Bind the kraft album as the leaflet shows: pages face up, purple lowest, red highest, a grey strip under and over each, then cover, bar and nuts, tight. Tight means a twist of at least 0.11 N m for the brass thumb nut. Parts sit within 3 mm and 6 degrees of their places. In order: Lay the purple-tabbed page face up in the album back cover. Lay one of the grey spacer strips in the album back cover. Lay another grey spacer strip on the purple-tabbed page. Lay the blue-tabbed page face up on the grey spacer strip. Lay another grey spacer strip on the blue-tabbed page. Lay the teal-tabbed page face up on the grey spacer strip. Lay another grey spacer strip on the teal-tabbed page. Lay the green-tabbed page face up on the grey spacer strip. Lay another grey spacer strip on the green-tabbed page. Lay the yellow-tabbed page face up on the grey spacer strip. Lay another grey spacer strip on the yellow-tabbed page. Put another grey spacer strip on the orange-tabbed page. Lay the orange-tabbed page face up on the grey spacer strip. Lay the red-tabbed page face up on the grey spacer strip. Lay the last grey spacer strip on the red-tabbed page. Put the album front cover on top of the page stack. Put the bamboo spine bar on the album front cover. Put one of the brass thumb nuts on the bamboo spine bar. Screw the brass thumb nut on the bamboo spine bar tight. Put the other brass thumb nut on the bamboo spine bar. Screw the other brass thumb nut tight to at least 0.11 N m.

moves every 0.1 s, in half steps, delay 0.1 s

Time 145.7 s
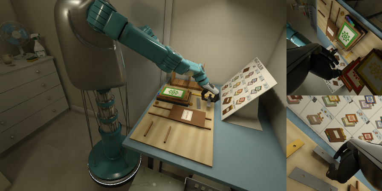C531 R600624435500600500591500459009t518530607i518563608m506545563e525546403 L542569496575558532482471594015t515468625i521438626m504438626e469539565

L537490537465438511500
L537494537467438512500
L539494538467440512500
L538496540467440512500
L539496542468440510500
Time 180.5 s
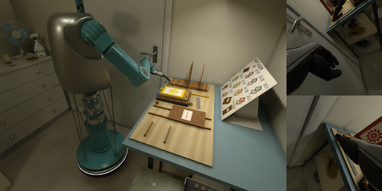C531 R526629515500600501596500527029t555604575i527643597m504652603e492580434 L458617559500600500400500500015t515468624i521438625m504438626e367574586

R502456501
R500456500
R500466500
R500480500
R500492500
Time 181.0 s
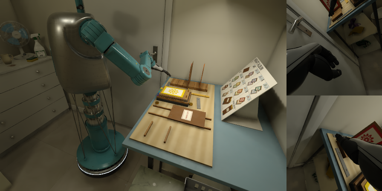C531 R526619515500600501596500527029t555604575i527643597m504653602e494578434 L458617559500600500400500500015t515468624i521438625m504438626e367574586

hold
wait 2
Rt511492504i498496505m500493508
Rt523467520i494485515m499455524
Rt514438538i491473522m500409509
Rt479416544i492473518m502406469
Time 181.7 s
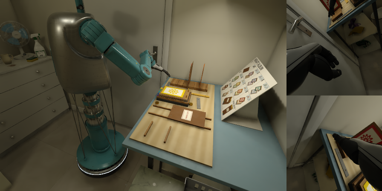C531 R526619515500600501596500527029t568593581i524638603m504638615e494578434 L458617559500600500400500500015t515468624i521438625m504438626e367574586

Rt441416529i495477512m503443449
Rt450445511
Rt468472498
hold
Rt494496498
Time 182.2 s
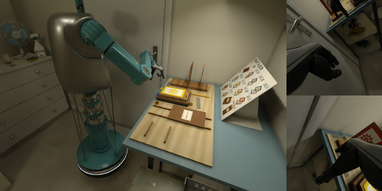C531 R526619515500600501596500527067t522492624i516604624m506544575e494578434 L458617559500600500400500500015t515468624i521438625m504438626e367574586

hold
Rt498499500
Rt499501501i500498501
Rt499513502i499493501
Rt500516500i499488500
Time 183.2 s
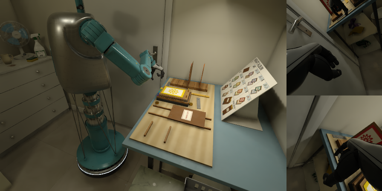C531 R526619515500600501596500527038t515509618i515582616m506544575e494578434 L458617559500600500400500500015t515468624i521438625m504438626e367574586

Rt501512494i501490498
Ri501494500
Rt500503499i501495500
hold
Rt500499500
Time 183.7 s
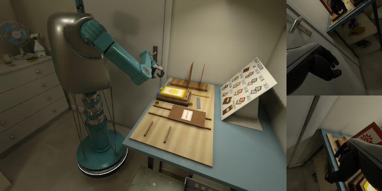C531 R526619515500600501596500527017t517523607i517568608m506544575e494578434 L458617559500600500400500500015t515468624i521438625m504438626e367574586

Rt500503500
hold
Rt500500499i500498499
Rt500501499i500496498m500500498
Rt501502500i500499500m501500500
Rt500501500i500499500m501500500
R500494500t500503499i500498499m500500498
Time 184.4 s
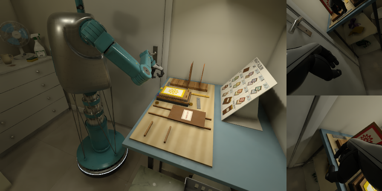C531 R526619515500600501596500527013t517526606i518565607m506544573e494578434 L458617559500600500400500500015t515468624i521438625m504438626e367574586

R500488500t500501500i500501500m499500500
R506484496500506500500
R514486489500514500500m500500502
R525496481500526500500
R536506474500536500500
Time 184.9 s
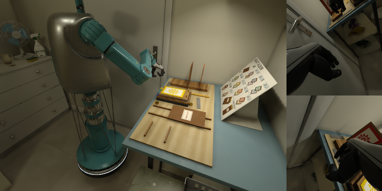C531 R528616514500600501597500523012t517528606i518566607m506544574e495577435 L458617559500600500400500500015t515468624i521438625m504438626e367574586

R543514468497544501500
R546516467498550499500e501498521
R547516466500550500500
R544516466500546500500
R537516472500540500500
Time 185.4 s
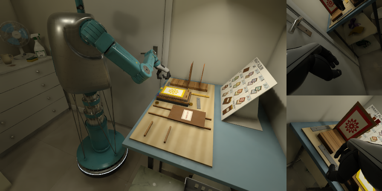C531 R538619506500600500599500484012t517528606i518566607m506544574e494577439 L458617559500600500400500500015t515468624i521438625m504438626e367574586

R529516479498532499500
R518518487498520499500
R508518493
R501514498
hold
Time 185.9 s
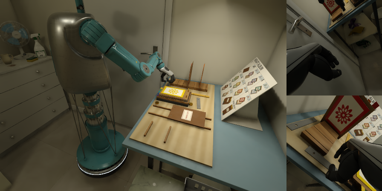C531 R545624501500600500592500460012t517528606i518566607m506544574e493577443 L458617559500600500400500500015t515468624i521438625m504438626e367574586

hold
R500502500
R500508500
R502516501
R501522503
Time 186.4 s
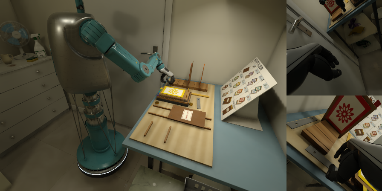C531 R545625501500600500592500461012t517528606i518566607m506544574e493577443 L458617559500600500400500500015t515468624i521438625m504438626e367574586

R500524500
R500522500
R500518500
R500514500
R500508500
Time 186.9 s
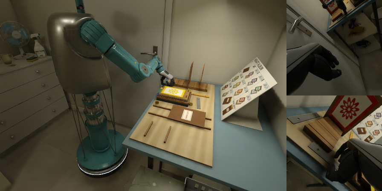C531 R545631501500600500592500461012t517528606i518566607m506544574e492578444 L458617559500600500400500500015t515468624i521438625m504438626e367574586

R500504500
hold
hold
hold
Rt501502501i500499501
Rt500504501i500496501
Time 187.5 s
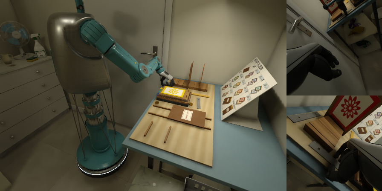C531 R545632501500600500592500461012t517528606i518566607m506544574e492578444 L458617559500600500400500500015t515468624i521438625m504438626e367574586

Rt500504500
Rt500503500i500495500
Rt500502500i500495500
Rt500499499i500498499m500500499
Rt501502498i501496498m500500497
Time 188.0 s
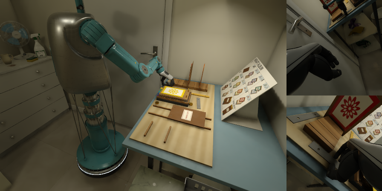C531 R545631501500600500592500461008t517531607i518563608m506544574e492578444 L458617559500600500400500500015t515468624i521438625m504438626e367574586

hold
Rt501504498i501496498m500500497
Rm500500497
Rm500500497
Rm500500497
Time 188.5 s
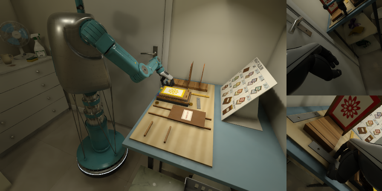C531 R545632501500600500592500461008t518530606i518563607m506544570e492578444 L458617559500600500400500500015t515468624i521438625m504438626e367574586

Rm500500497
hold
Rt500504499i500495499m500500497
R499496502
R500492500
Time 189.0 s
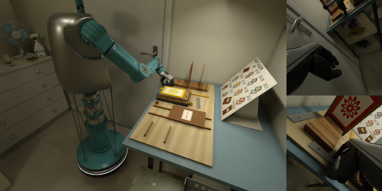C531 R545632501500600500592500461008t518530606i518563608m506544565e492578444 L458617559500600500400500500015t515468624i521438625m504438626e367574586

R500484500m500501498
R501476498
R502472501
R502476501
R500482500
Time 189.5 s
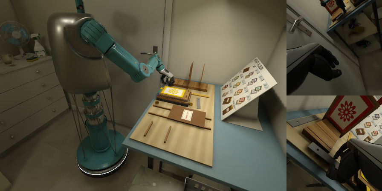C531 R545626501500600500592500461009t518530607i518563608m506545563e493577443 L458617559500600500400500500015t515468624i521438625m504438626e367574586

R500488500
R500492500
hold
R500500500
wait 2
R500492500e506494496
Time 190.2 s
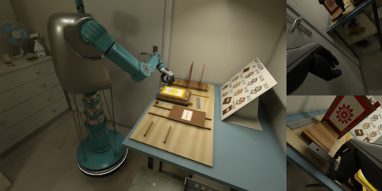C531 R545624501500600500592500461009t518530607i518563608m506545563e493577443 L458617559500600500400500500015t515468624i521438625m504438626e367574586

R500482500e509490496
R501464498
R503450495
R512444472
R523446447502500501500
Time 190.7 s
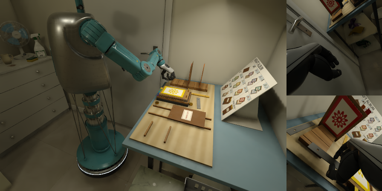C531 R546614499500600500592500461009t518530607i518563608m506545563e496574441 L458617559500600500400500500015t515468624i521438625m504438626e367574586

R532464420503502499500
R539482403503502499500
R541494398503502499500e507492407
R542496396503502499500e505486408
R544498397503502499500e500484412
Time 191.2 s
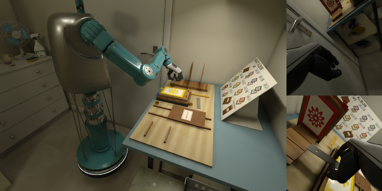C531 R555609478501600502592500460008t518530607i518563608m506545563e499573424 L458617559500600500400500500015t515468624i521438625m504438626e367574586

R541498398503502499500
R540496401503502499500
R538496409
R532500424503500499500
R523506442
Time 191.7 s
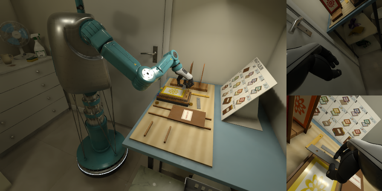C531 R566609451501600505591501459008t518530607i518563608m506545563e497568401 L458617559500600500400500500015t515468624i521438625m504438626e367574587

R512512468
R505516487
R501512498
hold
hold
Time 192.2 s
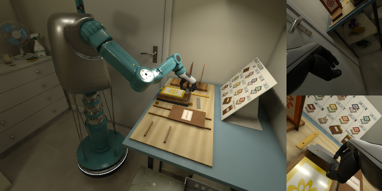C531 R567611447502600505591501459008t518530607i518563608m506545563e496568398 L458617559500600500400500500015t515468624i521438625m504438626e367574587

hold
R500506500511500492500
R501510498522500484500
R499510497518502487500
R498506499
R499506502
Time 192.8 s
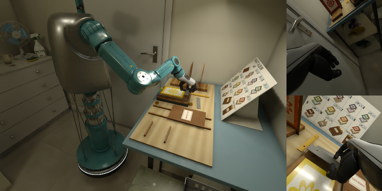C531 R568613447509598515591498458008t518530607i518563608m506545563e492569394 L458617559500600500400500500015t515468624i521438625m504438626e367574587

R502506501
hold
R501504498
R500508500
R500510500
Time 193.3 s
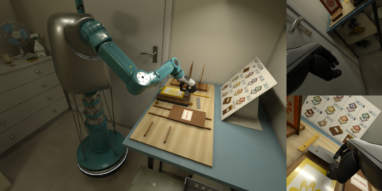C531 R568614447509598516591498458008t518530607i518563608m506545563e492569394 L458617559500600500400500500015t515468624i521438625m504438626e367574587

R500506500
hold
hold
R500502500
R500504500
R500510500
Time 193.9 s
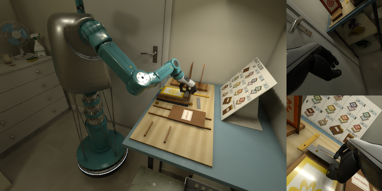C531 R568615447509598516591498458008t518530607i518563608m506545563e491570395 L458617559500600500400500500015t515468624i521438625m504438626e367574587

R499514502e501498498
R499516502e500498500
R500514500
R500510500
R500506500
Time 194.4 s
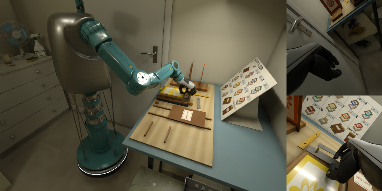C531 R568618447509598516591498458008t517530607i518563608m506545563e491570395 L458617559500600500400500500015t515468624i521438625m504438626e367574586

hold
R500502500
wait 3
Rt500502499i500498499
Rt499500500i500499500
Rt500499500i500501500
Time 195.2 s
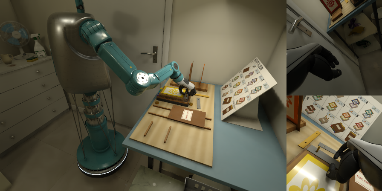C531 R568619447509598516591498458008t517530607i518563608m506545563e491570395 L458617559500600500400500500015t515468624i521438625m504438626e367574586

Rt500498500i500502500
Rt500497500i500503500
Ri500503500m500499505
Rm500500506
Rm500500506
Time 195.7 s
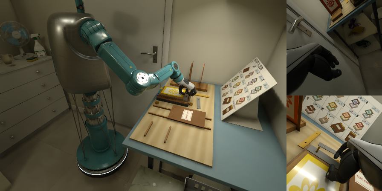C531 R568619447509598516591498458013t517527607i518566608m506544564e491570395 L458617559500600500400500500015t515468624i521438625m504438626e367574586

Rm500500506
Rm500499505
R500496500m500500504
R500488500m500500503
R499474502502498501500
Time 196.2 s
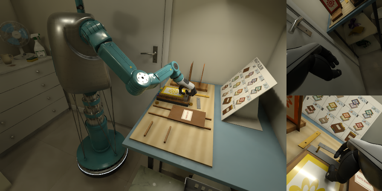C531 R568619447509598516591498458013t517527607i518567608m506543573e491570395 L458617559500600500400500500015t515468624i521438625m504438626e367574586

R498458508
R493460530500494500500m500500499
R486478562497486501500m500500499
R478496587497480501500
R476500600497478501500
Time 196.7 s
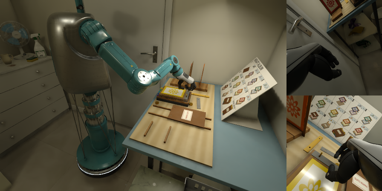C531 R566611456508598516593499464013t517527607i518567608m506544574e494570400 L458617559500600500400500500015t515468624i521438625m504438626e367574586

R474502603497476501500m500500501
R474502603497476501500e515510562
R474502603499478502500e515508564
R474502603499478502500e511508566
R474502603499478502500e509506570
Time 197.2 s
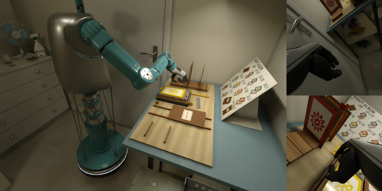C531 R559612480504599515598499482013t517527607i518567608m506543574e497573413 L458617559500600500400500500015t515468624i521438625m504438626e367574586

R474502603498476499500e506502571
R474502603498476499500e505500573
R474502603497476501500e502496575
R475502602499478502500e499492576
R475502597499480502500e498488573
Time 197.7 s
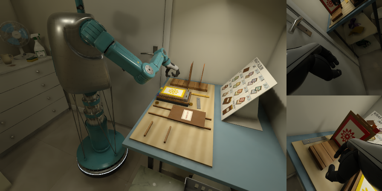C531 R553613507500599513600499503013t517527607i518567608m506543575e499573432 L458617559500600500400500500015t515468624i521438625m504438626e367574586

R477504585500482500500
R482506570500484500500
R488510545500488500500
R494514521
R499516506
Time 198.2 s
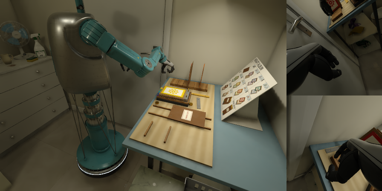C531 R547614527497599512598500518013t517527607i518567608m506543575e497571448 L458617559500600500400500500015t515468624i521438625m504438626e367574586

R500510500
hold
hold
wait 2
Rt504502501i499503502m500500501
Rt525515502i499517509m499499515
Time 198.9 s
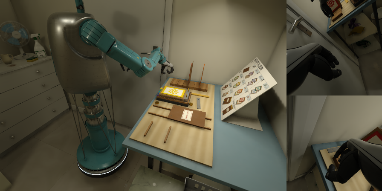C531 R547616527497599512598500519013t517527607i518567608m506543575e497571448 L458617559500600500400500500015t515468624i521438625m504438626e367574586

Rt543533495i501550505m497529545
Rt543549481i504562493m497582543
Rt521555470i508554479m499601511
Rt495548469i508523486m501573484
Rt488528481i506509492
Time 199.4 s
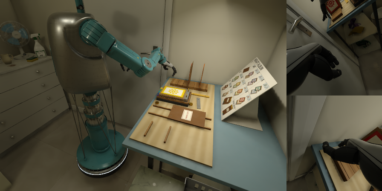C531 R547616527497599512598500519036t570585586i522638603m503633619e497571448 L458617559500600500400500500015t515468624i521438625m504438626e367574586

Rt491510494i503504496m501510491
Rt494502501m500507494
R505502498t496501501m500505495
R511504497
R524510492
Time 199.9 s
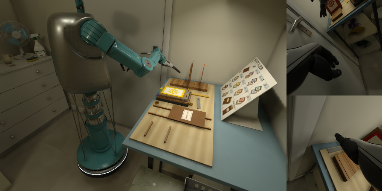C531 R547616527497599512598500519030t557603575i526644597m504654602e497571448 L458617559500600500400500500015t515468624i521438625m504438626e367574586

R539518489m500499500
R557524485m500499500
R574530479m500504495
R579536478
R571542480
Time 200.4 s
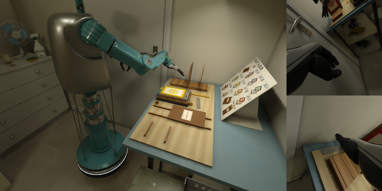C531 R562622523497599512598501519028t556604574i527644597m504649607e499566452 L458617559500600500400500500015t515468624i521438625m504438626e367574586

R549542487
R525536495m500503496
R507526499m500499500
R500518500
R500512500m500504495
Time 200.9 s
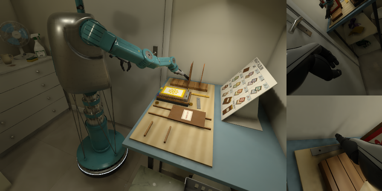C531 R570631521497599512598501519028t556604574i527644597m504650607e499562460 L458617559500600500400500500015t515468624i521438625m504438626e367574586

R500510500
R500510500m500505493
R500508500m500504494
Rm499503495
Rm499503495
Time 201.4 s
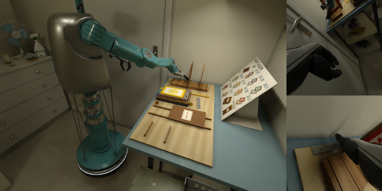C531 R570633521498599512598499519029t556604574i527644597m505652604e498561462 L458617559500600500400500500015t515468624i521438625m504438626e367574586

Rm499502495
hold
hold
hold
Rm500498504
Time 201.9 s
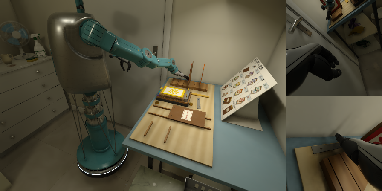C531 R570633521498599512598500519030t556604574i527644597m504654599e498561462 L458617559500600500400500500015t515468624i521438625m504438626e367574586

hold
hold
R500504500m501499501
R498508499m501500500
R498506499m501500501
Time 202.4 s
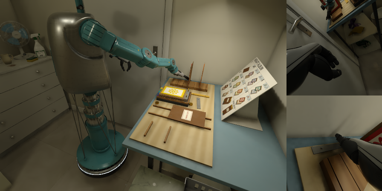C531 R570633521498599512598500519030t556604574i527644597m504654601e498561463 L458617559500600500400500500015t515468624i521438625m504438626e367574586

Rm501499502
hold
Rm500499501
hold
R499502497499500502500
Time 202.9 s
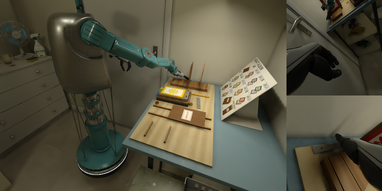C531 R570634521498599512598499519031t556604574i527644597m505655600e498561463 L458617559500600500400500500015t515468624i521438625m504438626e367574586

Rm500498502
hold
R500502500m500497503
Rm500496504
Rm499496504
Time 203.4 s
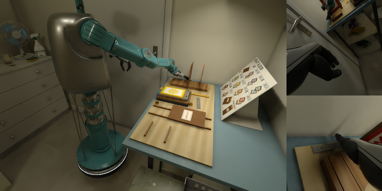C531 R570634521498599512598499519030t556604574i527644597m505655600e498561463 L458617559500600500400500500015t515468624i521438625m504438626e367574586

Rm499496504
R496500500m499496505
R493500501
R489500503
R483500507
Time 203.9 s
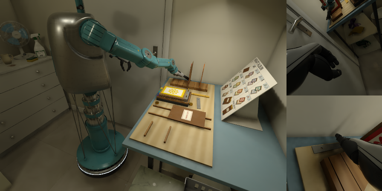C531 R570633521498599512598499519030t556604574i527644597m504654601e498562462 L458617559500600500400500500015t515468624i521438625m504438626e367574586

R474500511m500496505
R469502513
R466502514
R462502517
R461502518m501497503
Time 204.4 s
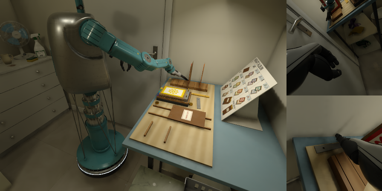C531 R563633524499599512598499519030t556604574i527644597m504653602e496568457 L458617559500600500400500500015t515468624i521438625m504438626e367574586

R460502516
R463502515
R466502514m501497503
R470502514e496504498
R476502512
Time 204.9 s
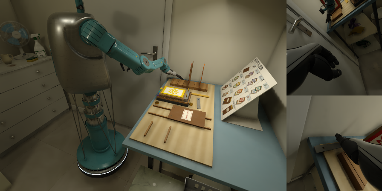C531 R555633527499599512598499518030t556604574i527644597m504653602e494571456 L458617559500600500400500500015t515468624i521438625m504438626e367574586

R485502508
R489502503
R496496500
R501488498
R502480501
